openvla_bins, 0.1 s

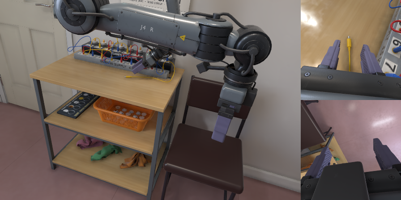R 186 63 564, -9 85 52, -46 43 -78, 94. L -87 -173 1240, -81 52 29, -3 -52 85, 46. Base. Camera 564, 9 -85 -52

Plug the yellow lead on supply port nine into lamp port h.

128 128 128 128 128 128 255 123 134 131 128 128 128 72 128 128 128
